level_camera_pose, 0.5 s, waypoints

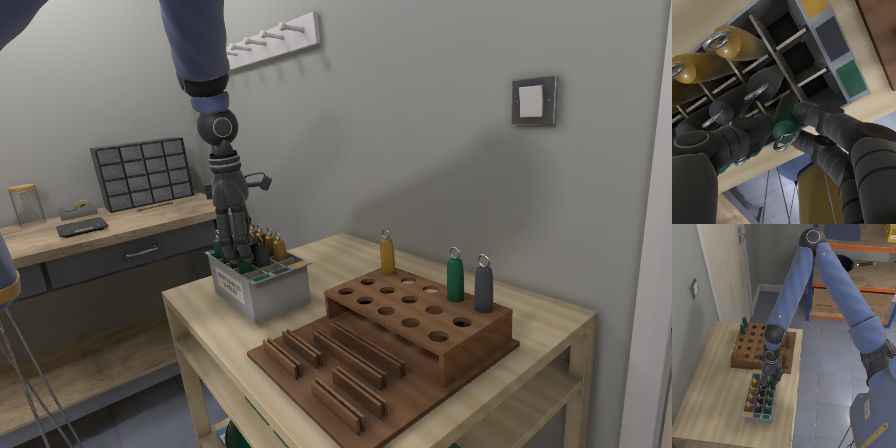R -230 287 838, 0 100 7, 2 7 -100, 15, tips 0 -19 176, 15 18 177, -15 18 178. Base. Camera 432, -3 28 96, 100 10 0
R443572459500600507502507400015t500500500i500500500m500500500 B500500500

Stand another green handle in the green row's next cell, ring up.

R442575459501600507502507400020t500497500i500503500m500503500
